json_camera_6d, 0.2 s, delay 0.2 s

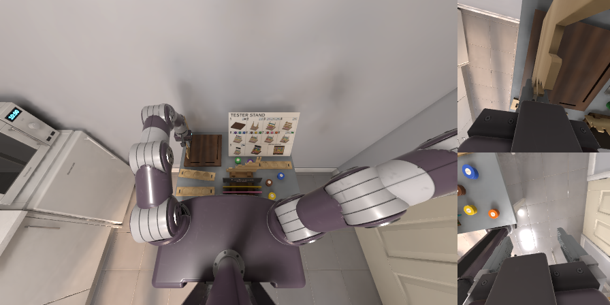R 528 199 673, 0 50 87, 100 0 0, 94. L -265 -50 977, 0 50 86, 100 -4 2, 10. Base. Head 0 60. Camera 922, 0 -50 -87
{"right": {"position": [0.528, 0.199, 0.673], "rotation": [0.001, -0.866, 0.501, 1.000, 0.001, 0.001], "gripper": 0.094}, "left": {"position": [-0.265, -0.050, 0.977], "rotation": [-0.042, -0.864, 0.502, 0.999, -0.036, 0.023], "gripper": 0.010}, "base": [0.000, 0.000, 0.000], "head": [0.001, 1.047]}

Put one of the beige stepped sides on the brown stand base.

{"right": {"position": [0.528, 0.199, 0.673], "rotation": [0.001, -0.865, 0.502, 1.000, 0.001, 0.001], "gripper": 0.094}, "left": {"position": [-0.265, -0.051, 0.982], "rotation": [-0.016, -0.865, 0.502, 1.000, -0.012, 0.011], "gripper": 0.000}, "base": [0.000, 0.000, 0.000], "head": [0.000, 1.046]}
